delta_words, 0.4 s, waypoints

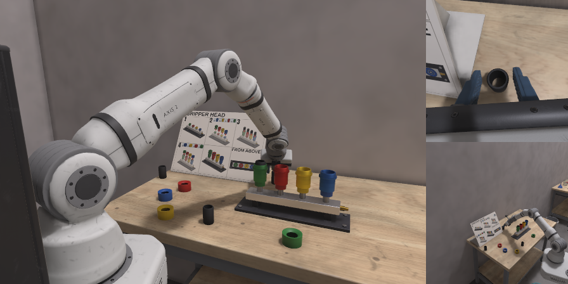R 243 376 1082, 14 74 65, 98 -1 -21, 46. Camera 432, 0 23 97, 100 2 0

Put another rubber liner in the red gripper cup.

R tipaway 0 close 24
